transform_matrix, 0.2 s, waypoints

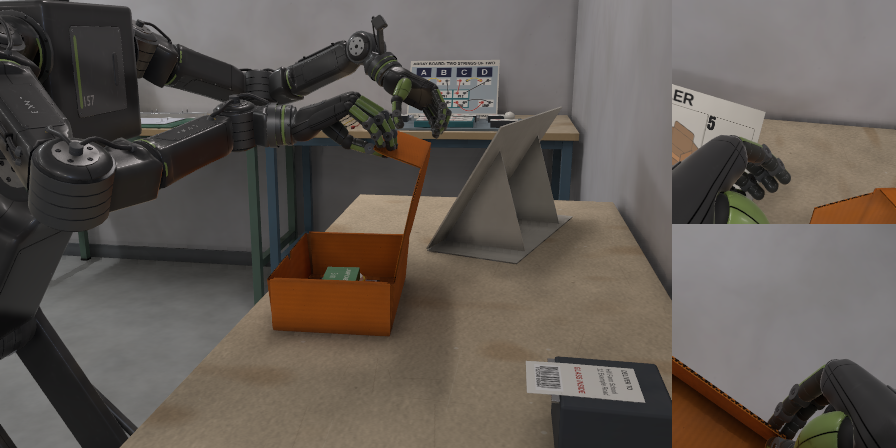R 595 -73 276, 79 11 -60, 60 8 80, 3, tips 15 39 125, 22 56 126, 5 56 127, -14 55 124, -28 51 109. L 619 235 272, 8 -70 -71, -98 -19 8, 56, tips 15 -11 124, 21 -82 125, 4 -83 125, -13 -83 122, -28 -85 109. Base. Camera 736 -1128 434, -20 95 -25, 98 20 -2
right matrix: -0.130 0.599 0.790 0.595 0.991 0.075 0.106 -0.073 0.004 0.797 -0.604 0.276; gripper: 0.003; thumb: 0.015 0.039 0.125; index: 0.022 0.056 0.126; middle: 0.005 0.056 0.127; ring: -0.014 0.055 0.124; little: -0.028 0.051 0.109
left matrix: 0.186 -0.980 0.075 0.619 -0.693 -0.185 -0.696 0.235 0.696 0.077 -0.714 0.272; gripper: 0.056; thumb: 0.015 -0.011 0.124; index: 0.021 -0.082 0.125; middle: 0.004 -0.083 0.125; ring: -0.013 -0.083 0.122; little: -0.028 -0.085 0.109
base: 0.000 0.000 0.000

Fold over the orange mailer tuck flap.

right matrix: -0.129 0.732 0.669 0.576 0.992 0.094 0.088 -0.094 0.001 0.674 -0.738 0.298; gripper: 0.017; thumb: 0.015 0.028 0.125; index: 0.022 0.067 0.126; middle: 0.005 0.066 0.127; ring: -0.013 0.066 0.123; little: -0.028 0.062 0.109
left matrix: 0.186 -0.980 0.075 0.619 -0.693 -0.185 -0.697 0.235 0.696 0.077 -0.714 0.272; gripper: 0.057; index: 0.021 -0.083 0.125; ring: -0.013 -0.082 0.122
